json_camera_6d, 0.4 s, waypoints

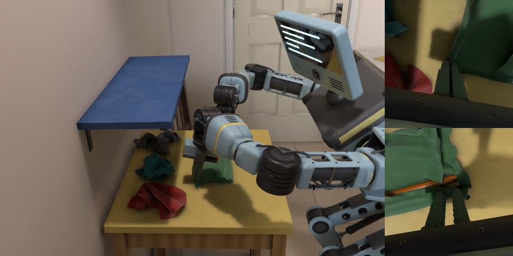R 124 73 1412, 4 90 43, 7 -43 90, 13. L 11 157 1242, -18 88 43, 98 18 3, 2. Base. Camera 715, -5 -90 -44
{"right": {"position": [0.124, 0.073, 1.412], "rotation": [-0.997, 0.004, 0.074, 0.065, -0.431, 0.900], "gripper": 0.013}, "left": {"position": [0.011, 0.157, 1.242], "rotation": [0.055, -0.431, 0.901, 0.983, 0.182, 0.027], "gripper": 0.002}, "base": [0.000, 0.000, 0.000]}

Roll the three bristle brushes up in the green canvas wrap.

{"right": {"position": [0.111, 0.074, 1.413], "rotation": [-0.997, 0.002, 0.075, 0.066, -0.433, 0.899], "gripper": 0.013}, "left": {"position": [0.011, 0.157, 1.242], "rotation": [0.055, -0.431, 0.901, 0.983, 0.183, 0.027], "gripper": 0.003}, "base": [0.000, 0.000, 0.000]}
